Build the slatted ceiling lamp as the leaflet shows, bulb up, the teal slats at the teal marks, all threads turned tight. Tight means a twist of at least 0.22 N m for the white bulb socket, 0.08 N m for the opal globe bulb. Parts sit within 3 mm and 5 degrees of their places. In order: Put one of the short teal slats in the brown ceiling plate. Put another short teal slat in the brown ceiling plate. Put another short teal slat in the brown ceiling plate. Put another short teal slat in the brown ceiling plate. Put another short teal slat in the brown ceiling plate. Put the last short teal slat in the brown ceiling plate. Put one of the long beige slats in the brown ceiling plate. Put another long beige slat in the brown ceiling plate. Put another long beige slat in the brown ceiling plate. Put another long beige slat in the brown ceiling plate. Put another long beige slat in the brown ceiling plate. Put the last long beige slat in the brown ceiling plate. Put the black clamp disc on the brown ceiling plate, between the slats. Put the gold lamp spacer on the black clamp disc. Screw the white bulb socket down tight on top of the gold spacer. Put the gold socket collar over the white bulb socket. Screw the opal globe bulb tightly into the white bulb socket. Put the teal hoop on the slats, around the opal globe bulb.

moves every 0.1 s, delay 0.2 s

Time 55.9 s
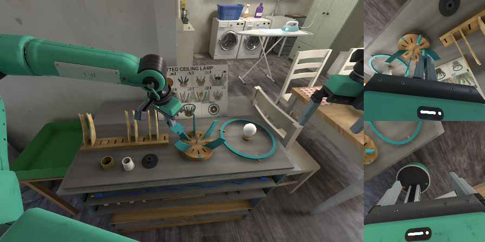C543 R599567317500600500597500476110e656526246 L497591347515597521420499560004e399521327 E514542

L541533483500465500500
L528536488500475499500
L513528493500486499500
L503515497
L499506498
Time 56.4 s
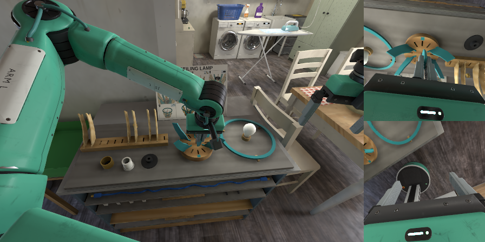C543 R599567317500600500597500476110e655526246 L522604338498597525400499496004e437517337 E514542

hold
hold
L499499499500499500500
hold
hold
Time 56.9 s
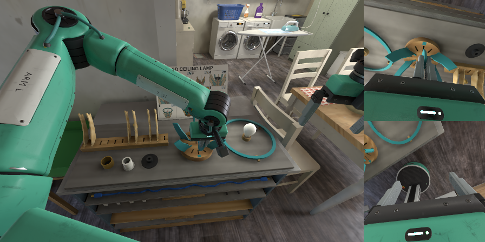C543 R599567317500600500597500476110e656526246 L523608337497597525400499492004e441519338 E514542

hold
hold
L498499500
L497499500
hold
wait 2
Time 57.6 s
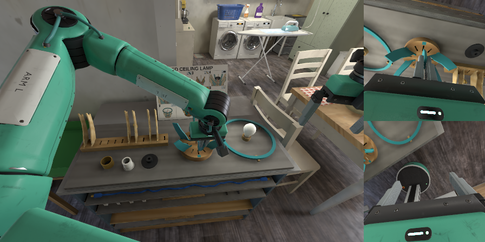C543 R599567317500600500597500476110e656526246 L523608337497597525400499491004e440519338 E514542

L499505499501501500500
L499511499502501499500
L499514498e506505502
L499514499
L499515499
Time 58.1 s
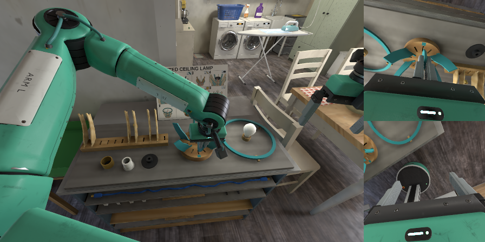C543 R599567317500600500597500476110e656526246 L523611337497596526400500492004e441520339 E514542

L499516499
L498516499
L498514500
L499508499
L499503499
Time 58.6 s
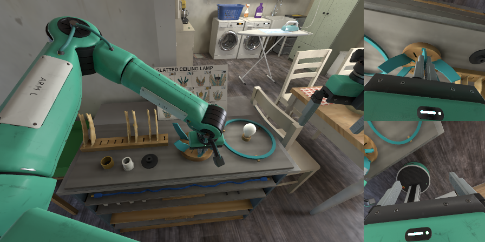C543 R599567317500600500597500476110e656526246 L523619337498596527400500492004e443524340 E514542

hold
hold
L498503500500500500513
hold
hold
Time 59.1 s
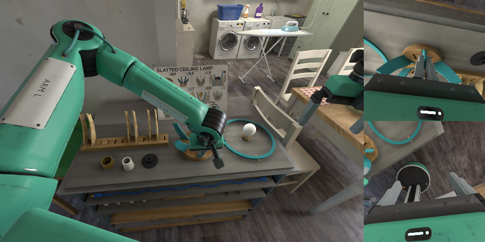C543 R599567317500600500597500476110e656526246 L523621338498596528400500492004e444525341 E514542

L499499499
hold
L499497498
L499496499
L499492500
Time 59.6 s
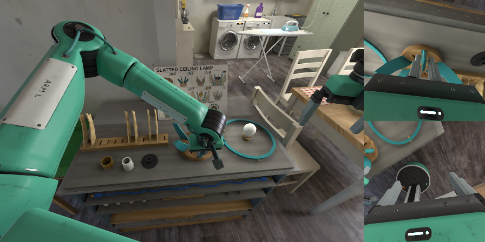C543 R599567317500600500597500476110e656526246 L523622337498596528400500492017e444526341 E514542

L498485500
L498468500500502500500
L496452503500506500500e482475490
L491448509500516500500e469476488
L485455515500527500500e457487490
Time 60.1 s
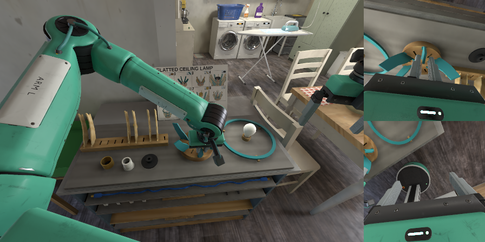C543 R599567317500600500597500476110e656526245 L523615337498596527400500493017e442522339 E514542

L479473521500539499500e447504493
L475488526500547499500e443517494
L473498527500550500500e445525494
L474499526501549499500e452527493
L475499523501548499500e459527493
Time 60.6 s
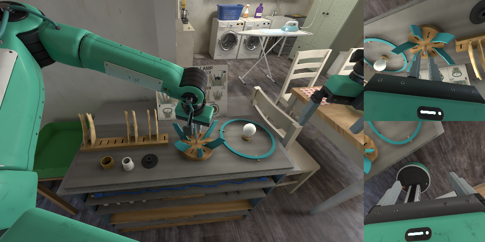C543 R599567317500600500597500476110e656526246 L515596346513596524411500546017e418518334 E514542

L475499522501547499500
L475499522501547499500
L474499523501548499500
L473500524501549500500
L472500524501550500500
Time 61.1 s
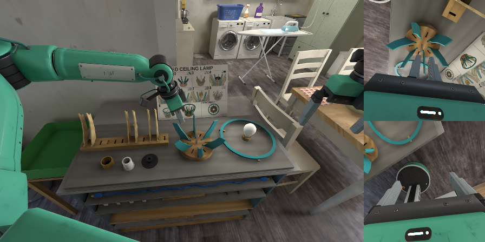C543 R599567317500600500597500476110e656526246 L501596359528596506478500598017e397532330 E514542

L470499524500551499500
L469499525500552499500
L468500525501552499500
L469500525501552499500e519504511
L471500523500547500500
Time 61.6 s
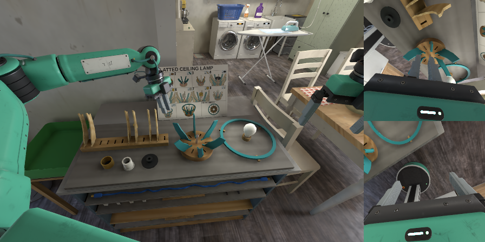C543 R599567317500600500597500476110e656526245 L486596373523595481564500577017e396542332 E514542

L477498519500537500500
L484502512501526500500
L492512506501514501500
L497525501501505501500
L499535499
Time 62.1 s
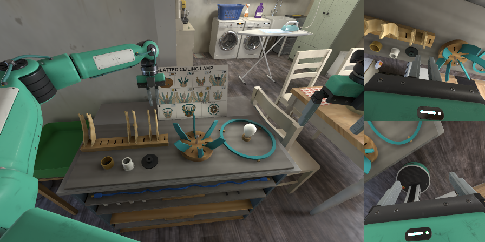C543 R599567317500600500597500476110e656526245 L472596384505595470599499513017e402544335 E514542

L499537499
L499528499
L500516499e504505502
L500505499
hold
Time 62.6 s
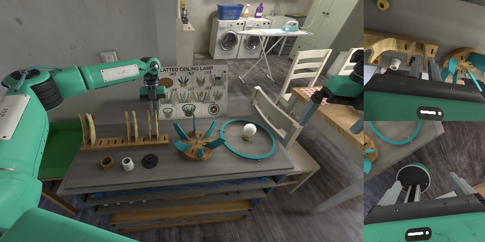C543 R599567317500600500597500476110e656526245 L472612384503595470600500509017e403551336 E514542

hold
hold
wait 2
L501499499
hold
hold
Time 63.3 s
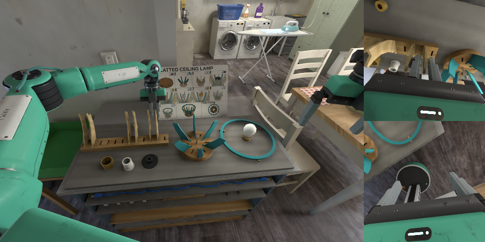C543 R599567317500600500597500476110e656526245 L472614384503595470600500509017e403551336 E514542

hold
L499499498499500500483
L498499498
hold
hold
hold
